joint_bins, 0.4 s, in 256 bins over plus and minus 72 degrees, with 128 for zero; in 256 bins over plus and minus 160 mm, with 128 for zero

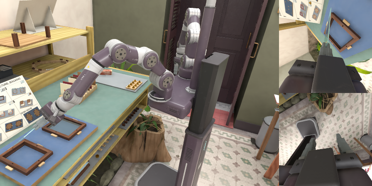R joints 53 0 33 120 0 25 -52, 224 -401 172, 1 -1 -100, -1 -100 1, 71. L joints 64 41 19 79 -69 -16 -52, 383 720 188, 54 52 -67, -65 -25 -72, 2. Torso joints 789. Base. Camera -408 1107 786, 49 -74 -46, -82 -57 6

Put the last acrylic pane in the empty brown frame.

128 128 128 128 128 128 128 193 131 147 114 117 109 128 140 0 128 128 128 128
